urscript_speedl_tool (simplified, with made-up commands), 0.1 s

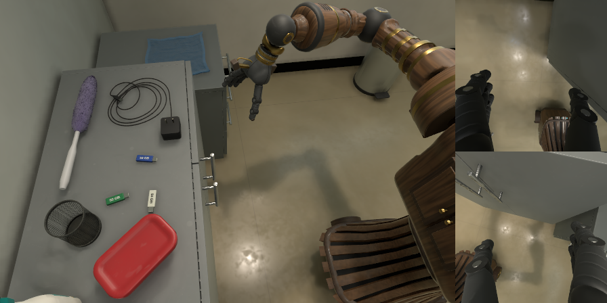R 43 668 588, -40 90 -19, -43 0 90, 126, tips 0 -75 145, 23 74 147, 0 74 147, -23 74 147. L -71 845 -197, 0 100 0, -9 0 100, 126, tips 0 76 145, 23 -74 147, 0 -74 147, -23 -74 147. Camera 1006, 0 86 51, 100 0 0

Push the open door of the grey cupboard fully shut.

halt
